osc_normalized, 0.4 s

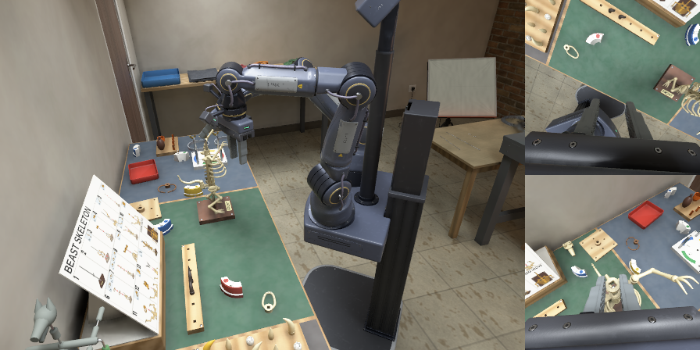R 529 189 351, 66 11 -74, 17 -99 1, 19. L 282 372 392, 0 0 -100, 89 -45 0, 37. Base. Camera -185 1118 849, 40 -76 -51, -90 -44 -5

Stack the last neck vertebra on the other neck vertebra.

[-0.004, 0.002, -0.021, 0.000, 0.000, 0.000, 0.99, 0.000, 0.000, 0.000, 0.000, 0.000, 0.000, 0.32, 0.000, 0.000, 0.000]
